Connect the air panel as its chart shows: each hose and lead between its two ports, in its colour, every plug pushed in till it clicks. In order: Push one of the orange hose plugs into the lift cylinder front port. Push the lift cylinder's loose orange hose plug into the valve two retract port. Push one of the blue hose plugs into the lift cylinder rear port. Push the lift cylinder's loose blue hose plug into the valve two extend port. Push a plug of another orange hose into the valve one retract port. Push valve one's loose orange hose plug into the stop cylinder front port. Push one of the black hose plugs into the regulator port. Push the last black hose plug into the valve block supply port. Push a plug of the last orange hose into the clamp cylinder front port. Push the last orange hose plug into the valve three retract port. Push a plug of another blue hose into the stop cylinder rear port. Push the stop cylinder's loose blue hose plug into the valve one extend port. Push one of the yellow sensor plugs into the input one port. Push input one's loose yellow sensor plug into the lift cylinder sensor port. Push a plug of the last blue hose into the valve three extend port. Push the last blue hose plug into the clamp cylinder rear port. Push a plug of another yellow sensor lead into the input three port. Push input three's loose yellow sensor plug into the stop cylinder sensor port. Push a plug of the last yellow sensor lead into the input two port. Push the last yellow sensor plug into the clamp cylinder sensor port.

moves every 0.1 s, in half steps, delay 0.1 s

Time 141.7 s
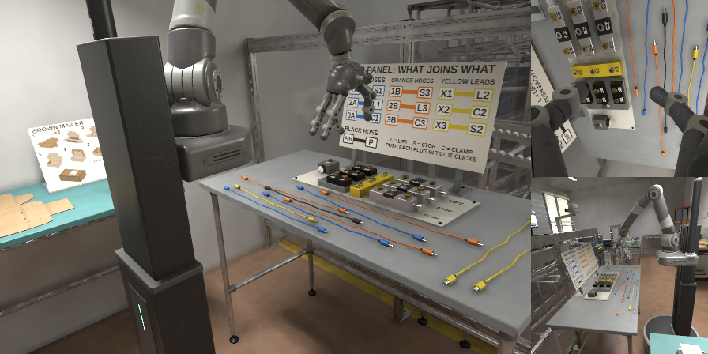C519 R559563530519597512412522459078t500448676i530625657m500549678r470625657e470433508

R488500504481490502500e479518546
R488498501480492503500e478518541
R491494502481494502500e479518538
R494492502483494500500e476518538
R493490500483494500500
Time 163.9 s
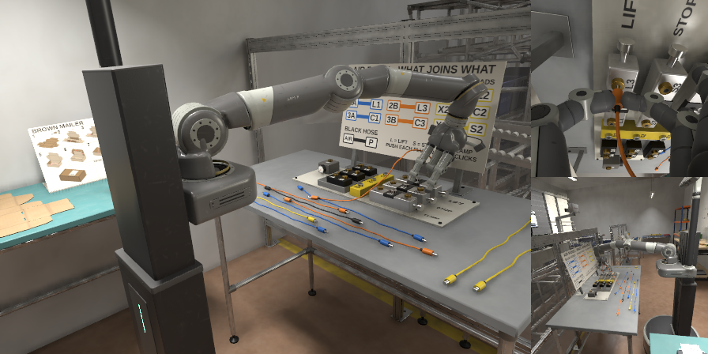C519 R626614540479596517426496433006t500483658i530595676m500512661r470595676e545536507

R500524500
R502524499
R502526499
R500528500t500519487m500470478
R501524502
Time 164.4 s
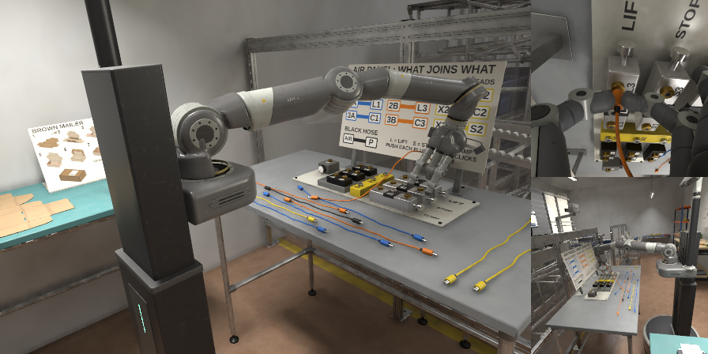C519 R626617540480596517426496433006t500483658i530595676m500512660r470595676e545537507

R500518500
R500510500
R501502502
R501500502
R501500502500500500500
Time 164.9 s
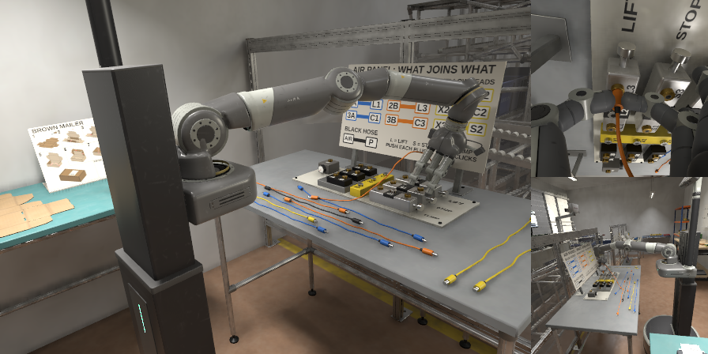C519 R626617540479596517426496433006t500483658i530595676m500512660r470595676e545537508

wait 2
Rt500510494m500483490
Rt500499500m500499500
Rt500498500m500501500
R501500502t500497500m500503500
Rt500496500m500504500
Rt500494500i500508496m500508500r500509496
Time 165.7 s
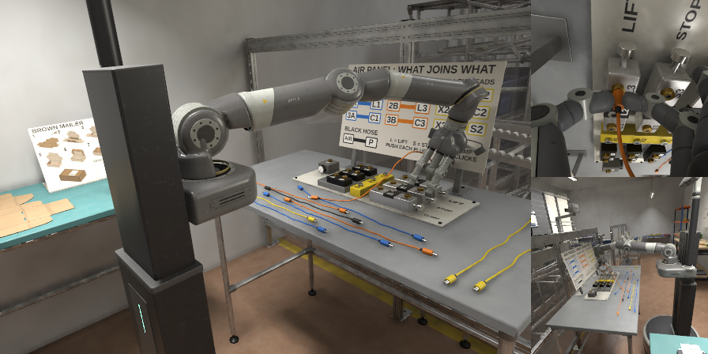C519 R627617540479596517426496433009t500481658i530595676m500513661r470595676e545538507

Rt500497500i500517491r500517491
Ri500517490r500517490
Ri500516489m500501500r500516489
Ri500514489r500515489
Ri500511491
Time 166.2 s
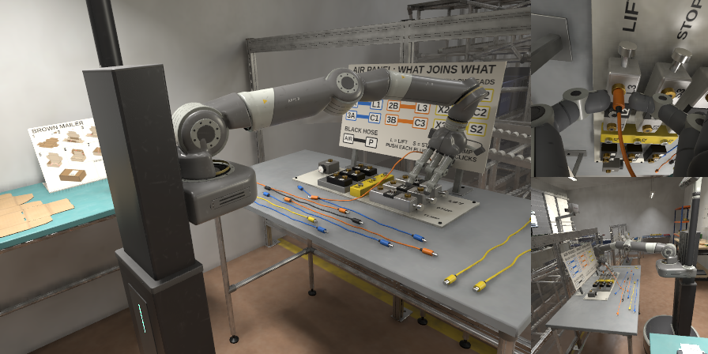C519 R627617540479596517426496433020t500477658i530612666m500521661r470612666e545538507

R500498497i500508494r500507494
hold
R500500500
hold
hold
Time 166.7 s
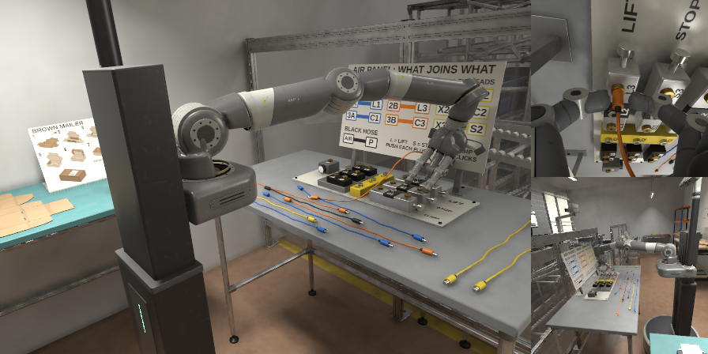C519 R627617540479596517426496433020t500477658i530625657m500520661r470624657e545537507

hold
R497488492t500497500m500504500
R497474482
R500454473
R508436467499500498500m500501499
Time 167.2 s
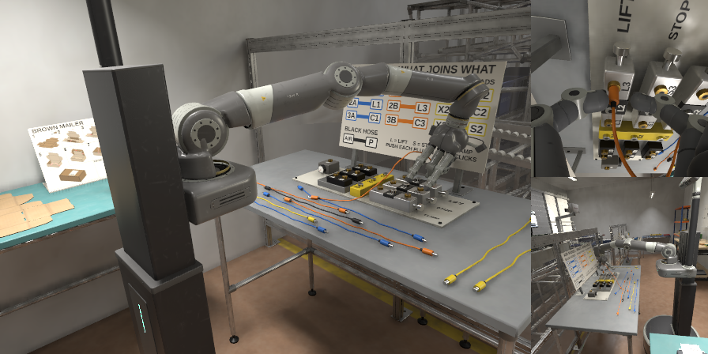C519 R626613538479596517426496433025t500475658i530625657m500524661r470624657e545534508

R522418476500500490500
R527412490500500483500
R500416503498502491500t500499500
R467432510494502505500
R448458514492502506500
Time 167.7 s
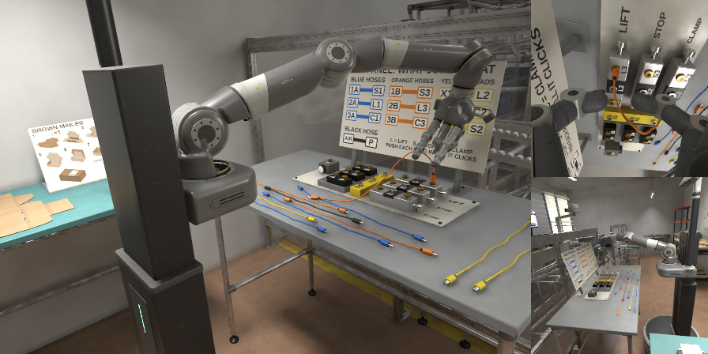C519 R628591534487598517425501434026t500474658i530625657m500524660r470624657e541519508

R438482514
R429490515496500501500
R419494518494500499500
R407498519493502498500
R400500520492502496500
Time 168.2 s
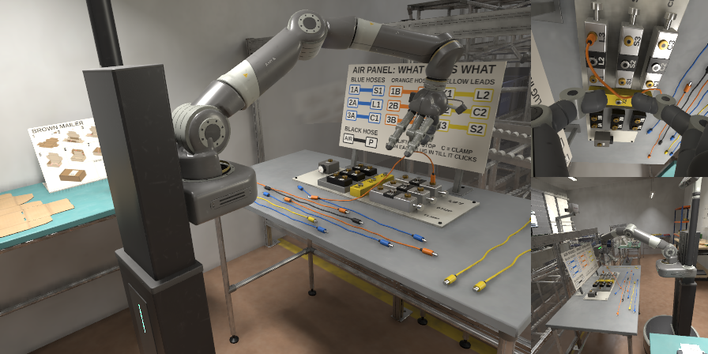C519 R609587538486598512424497435027t500474658i530625657m500524660r470624657e525500520

R398500521494502495500
R400508522495502496500
R401518521493500498500
R404530522493500498500
R406540521493502498500
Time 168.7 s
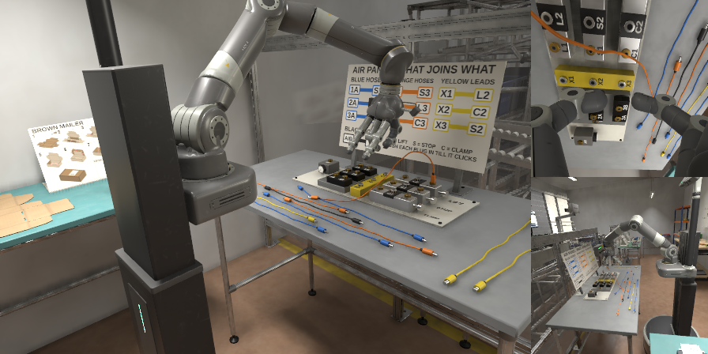C519 R582590545491599508423498436027t500474658i530625657m500524660r470624657e499484530

R407546519493502498500
R408546521495502496500
R408546521495502496500
R407546519495502496500
R408548521495502496500
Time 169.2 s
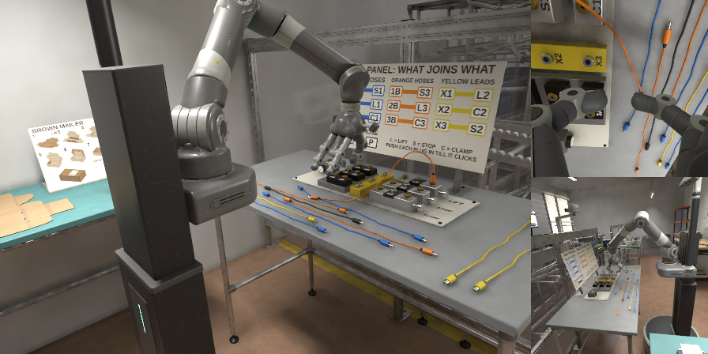C519 R556603550495600504422498438027t500474658i530625657m500524660r470624657e480478536

R413550520495500496500
R420552517495500496500
R432552513495502496500
R454540509
R475526506
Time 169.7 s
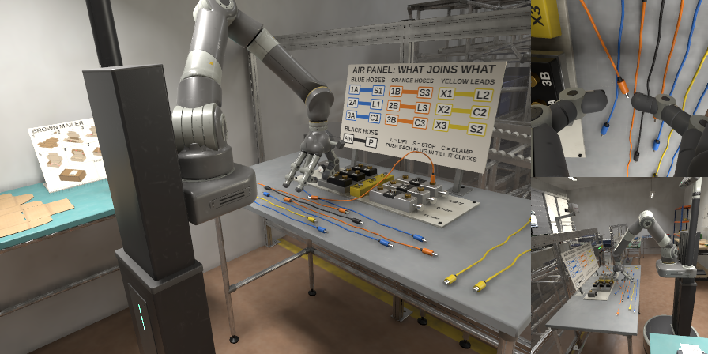C519 R534617555499600499421499439027t500474658i530625657m500524660r470624657e466479541

R490512503
R497504500
hold
hold
R501506502500484500500t500505500m500495500
R500514503500468500500
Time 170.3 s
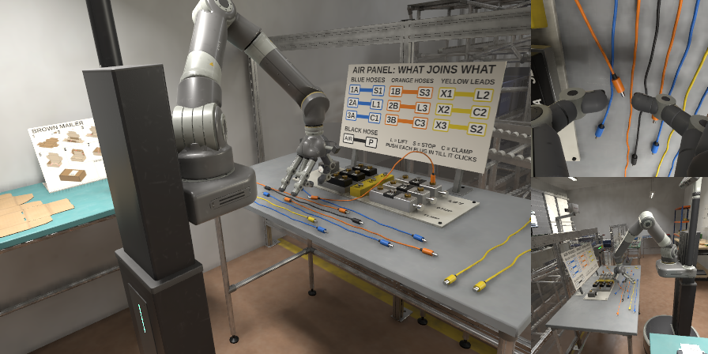C519 R532619555499600499421498439027t500474658i530625657m500524660r470624657e465480542

R500520503500454500500t500505500
R498528504500448500500t500501500m500500501
R500538503500460500500t500502498i500499501m500494497r500498502
R500544503500476500500t500501500i500500499m500498500r500501500
R501536502500490500500t500503498i500499501m500494497r500498502
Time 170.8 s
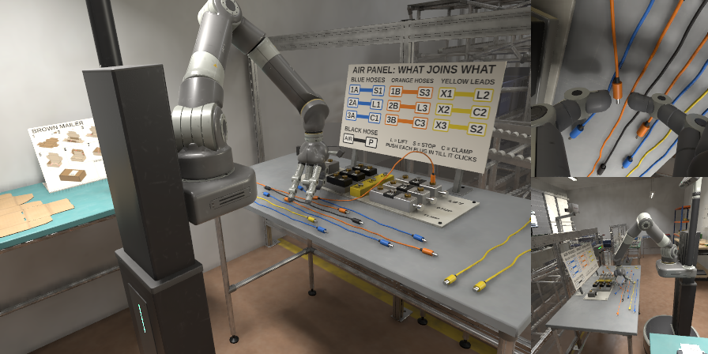C519 R532626556499600498450498413017t500478658i530625657m500519660r470624657e469483544

R500524497t500507497i500496503m500489495r500493506
R494512489t500501500i500502498m500498500r500499500
R491504484i500503497m500504503r500502498
R493508488t500498502m500507504r500505496
R500510500t500495501m500508502
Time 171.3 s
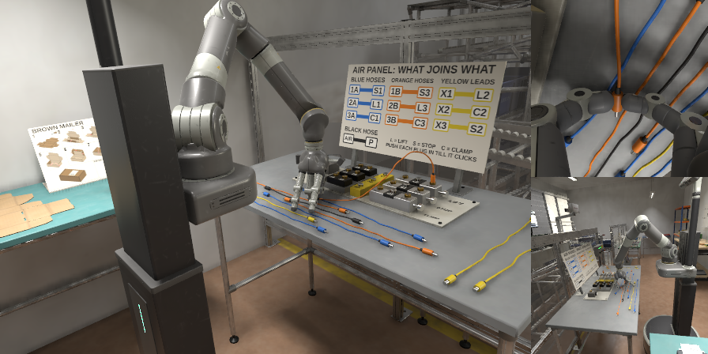C519 R531632555499600498454498411009t500481657i530623659m500513658r470622659e472485545

Rt500490501m500510501
Rt500488502m500511501
Rt500488502m500511501
Rt500489503m500510502
Rt500490503m500508502
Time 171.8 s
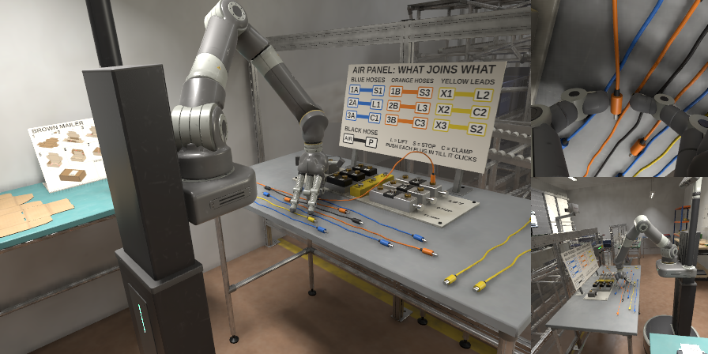C519 R531633554499600498454498411025t500475656i530624657m500523659r470625657e472486546

hold
Rm500506503
Rt500502503m500500502
Rt500504502m500498502
Rt500505501m500497501
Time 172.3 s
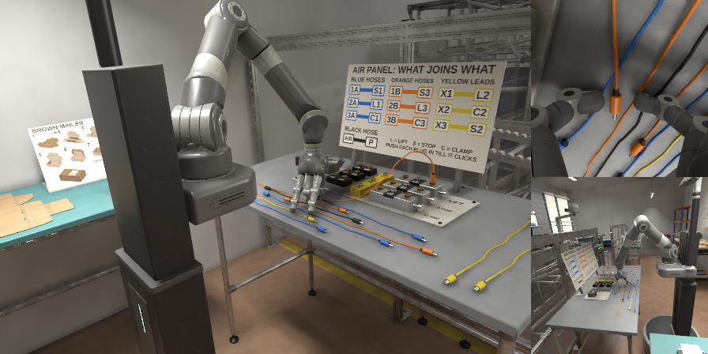C519 R531633554499600498454498411031t500471656i530624657m500526659r470625657e472486545

Rt500501500m500495500
Rt500501499i500499501m500496498r500499501
Rt500507497i500495505m500486494r500497503
Rt500505498i500498502m500491496r500499501
Rt500512495i500494505m500483492r500496503
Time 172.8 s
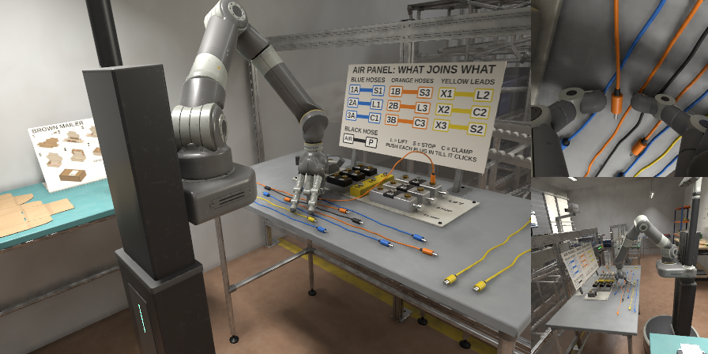C519 R532633555499600499454498411022t500474657i530622659m500519657r470623658e472486546

Rt500497502i500503497m500500504r500502498
Rt500495502m500501505r500502498
Rt500498502i500504497m500502504r500502498
Rt500502501i500498501m500497499r500497502
Rt500504500i500494505m500496498r500495505
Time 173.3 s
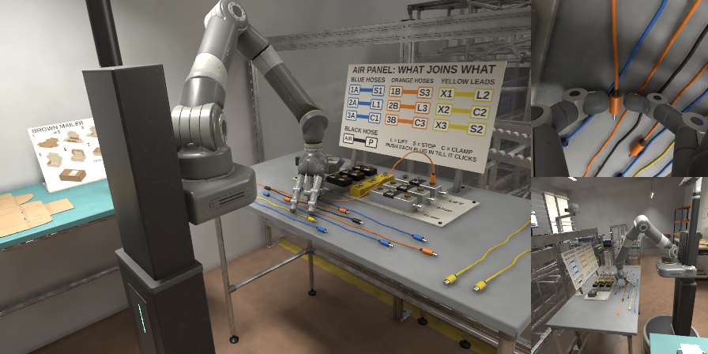C519 R531633554499600498454498411014t500477656i530624657m500514659r470624658e472486546

Rt500505502i500501499m500497502r500502499
hold
Rt500502500m500498500r500502498
Rt500504499i500498502m500495498r500498502
Rt500505499i500494505m500494497r500496504
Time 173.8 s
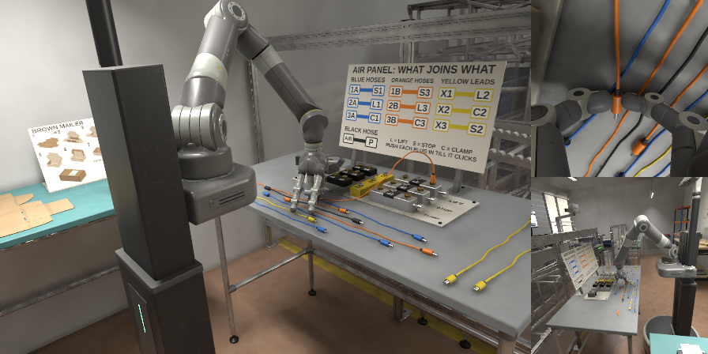C519 R531633555499600499454498411008t500480657i530624657m500511659r470624658e472486545

Rt500503500m500497499r500495504
Rt500504499m500496498r500498502
Ri500497502r500498501
Rm500497499r500497502
Rm500496498r500498502
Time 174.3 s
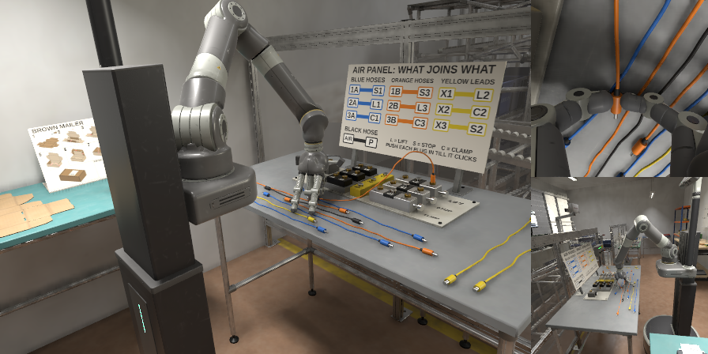C519 R531633555499600498454498411007t500480657i530618662m500511659r470620661e472486545

Rm500497499r500497503
hold
R499500496i500499501r500501499
R499494496
R499488498
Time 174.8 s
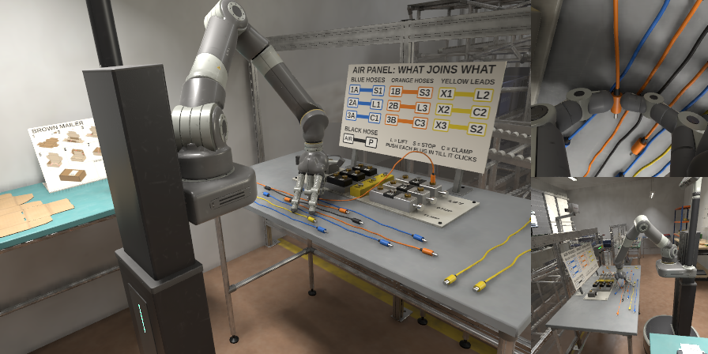C519 R531633555499600498454498411006t500481657i530617663m500511659r470618663e472486546

R500484500
R500484500t500504499m500495498
R500488500
R500494500i500499501m500493497r500502498
Rt500505498i500498502m500492496
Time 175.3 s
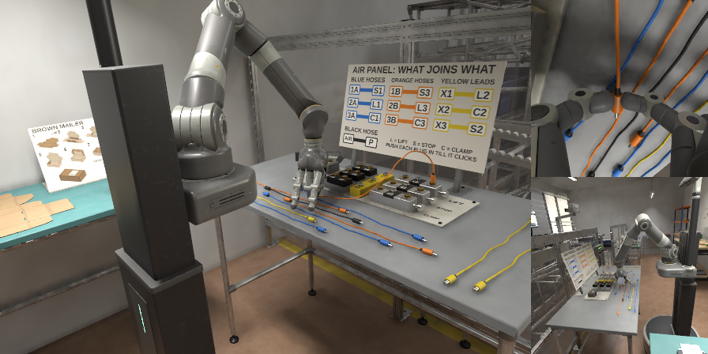C519 R531629554499600498454498411006t500482658i530617663m500511660r470617663e471484544

Rt500506497i500497502m500491495r500502499
hold
Rt500507497m500489494r500502498
Ri500499501r500499500
Rt500508496i500498501m500488493r500496503
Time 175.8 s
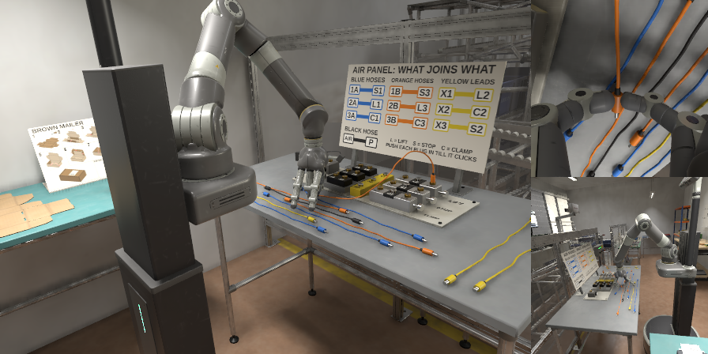C519 R531629555499600498454498411006t500482658i530614666m500511660r470617663e470484544

Ri500497502m500487493r500495504
Rm500486492r500495504
hold
Rt500509495i500498501m500485491
R500494500
R500480500500502500500t500510494i500498502m500483490
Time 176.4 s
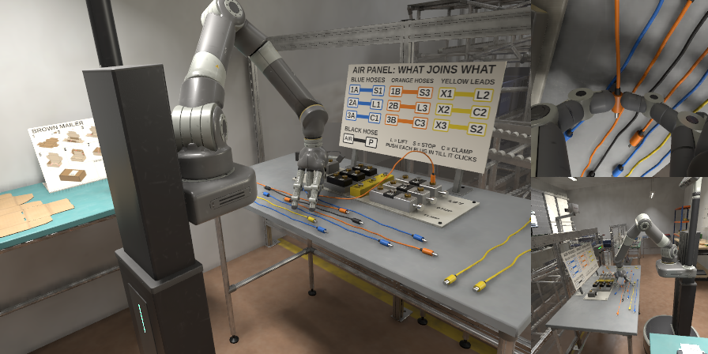C519 R531629555499600498454498411005t500482658i530610668m500511660r470612668e470484544

R498466501499510498500
R500458503498524497500t500512494i500498502m500482489r500499501
R501460504496536495500t500512493i500498501m500481488r500498501
R500468507495548494500
R502474509492556493500t500513493m500479487r500500499
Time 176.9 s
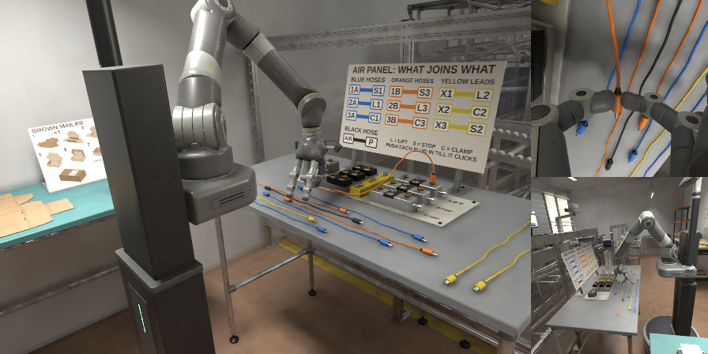C519 R531620555502600497436498424005t500483658i530608670m500511661r470610669e464480542

R503478510491558492500t500513492i500497501m500479486r500498501
R504478509491556494500t500514492i500497502m500478486r500495503
R504478509491556494500
R504480509489558496500t500514491i500498501m500477484r500495503
R504482512490558497500t500515491i500497501m500476484r500496502
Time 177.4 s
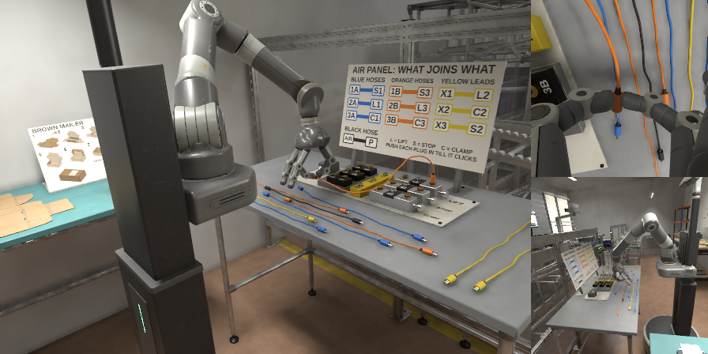C519 R532613558503599487405499469005t500483658i530605671m500511661r470605671e454484546

R506486515490558497500
R509496518490558500500t500516490i500498501m500475482r500497501
R510502520488558501500
R511506522490558503500i500498501m500474481r500498501
R512506523491558504500
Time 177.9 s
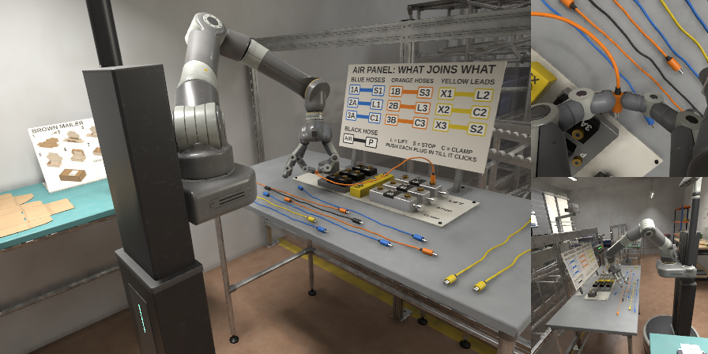C519 R534611562494597477403500525005t500483658i530601673m500511661r470601673e455493553

R511506522491558504500t500517489i500497502m500473480r500498501
R511506522491556504500
R511508522494554505500t500518488i500497502m500471479r500497501
R512516519495548506500
R511530514496534505500t500519487i500497501m500470477r500498501
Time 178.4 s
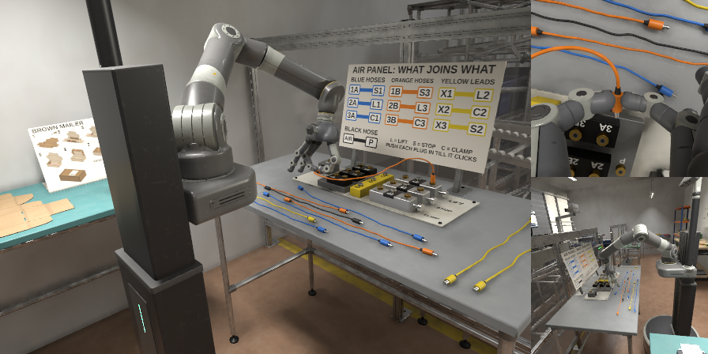C519 R537613568478595477429501571005t500483658i530598675m500511661r470598674e468501557

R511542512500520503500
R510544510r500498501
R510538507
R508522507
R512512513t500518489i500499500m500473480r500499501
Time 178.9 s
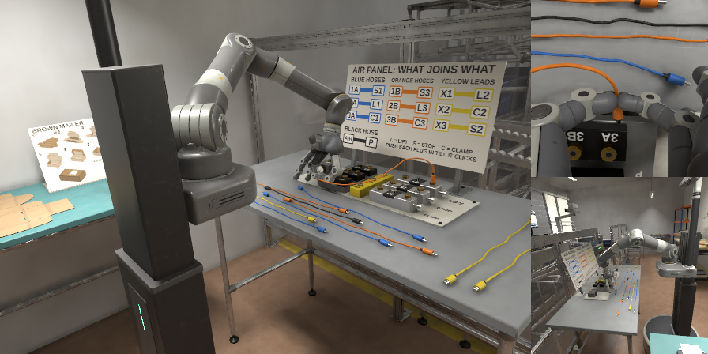C519 R538623570472594478439500579000t500486656i530595676m500507659r470595675e476509559

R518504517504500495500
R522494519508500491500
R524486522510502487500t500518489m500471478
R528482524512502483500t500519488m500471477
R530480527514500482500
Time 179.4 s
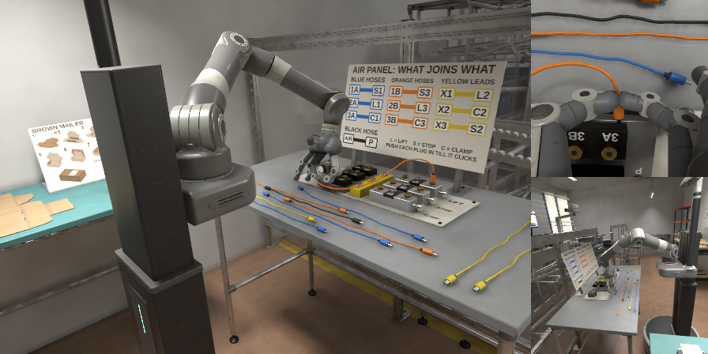C519 R539622570478596482439500579000t500487658i530594676m500508662r470595676e473508559

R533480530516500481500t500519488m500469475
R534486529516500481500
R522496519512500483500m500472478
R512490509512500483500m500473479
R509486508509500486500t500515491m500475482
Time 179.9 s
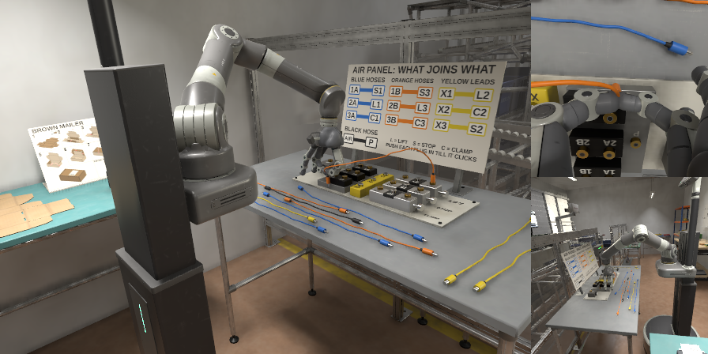C519 R545618575493600495439500580000t500489657i530594676m500505660r470595676e466502558

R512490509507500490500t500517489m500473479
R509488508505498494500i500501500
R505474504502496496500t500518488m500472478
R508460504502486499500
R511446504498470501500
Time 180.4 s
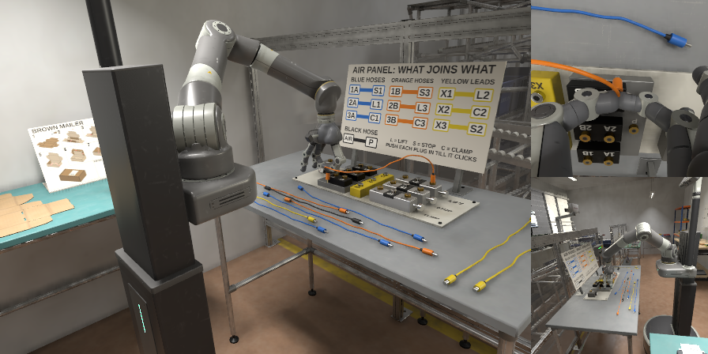C519 R546613576499600499437500578000t500489657i530595676m500506660r470595676e462499556

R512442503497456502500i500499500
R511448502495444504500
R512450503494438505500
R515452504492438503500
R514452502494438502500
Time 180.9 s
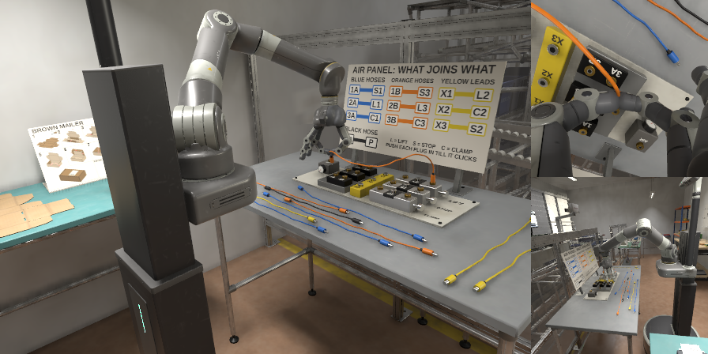C519 R549599577498600495408500540000t500489657i530594676m500506660r470595676e464492552

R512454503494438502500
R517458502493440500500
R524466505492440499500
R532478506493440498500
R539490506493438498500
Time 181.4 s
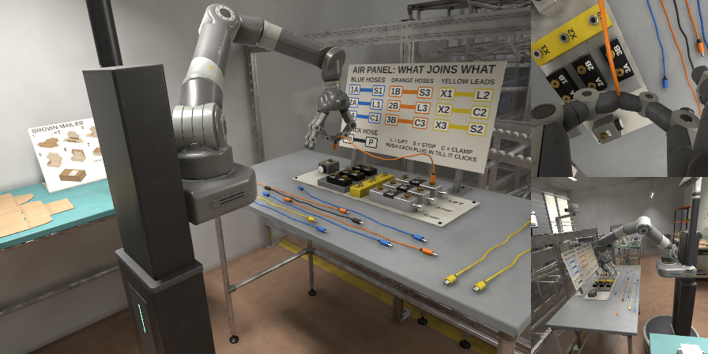C519 R555588578503599488402500481000t500489657i530594676m500506660r470595676e466489549

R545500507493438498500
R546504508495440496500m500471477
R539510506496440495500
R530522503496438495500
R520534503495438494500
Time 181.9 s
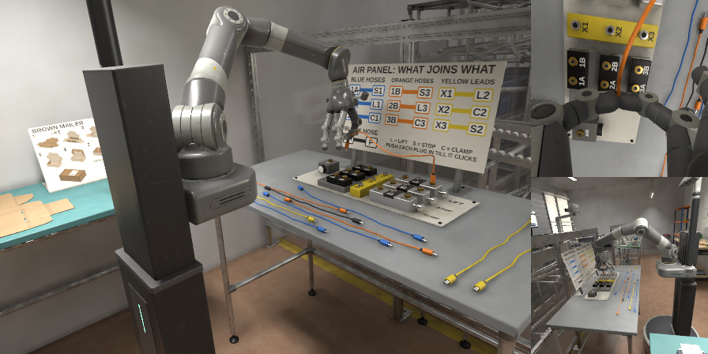C519 R566589580513598487430500429000t500489657i530594676m500506660r470595676e472491550

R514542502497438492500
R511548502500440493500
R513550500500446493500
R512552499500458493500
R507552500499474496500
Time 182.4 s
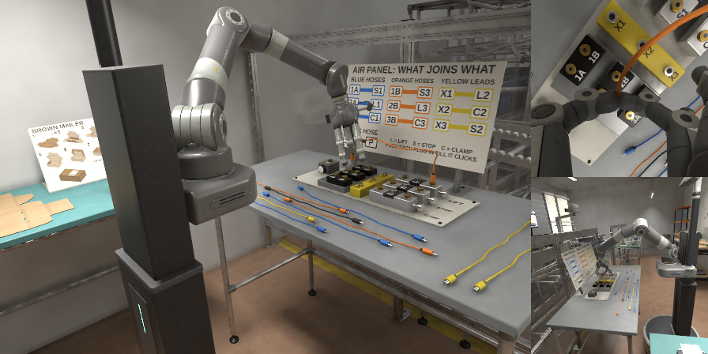C519 R571601580524597494478500402000t500489658i530594676m500506660r470595676e472491550

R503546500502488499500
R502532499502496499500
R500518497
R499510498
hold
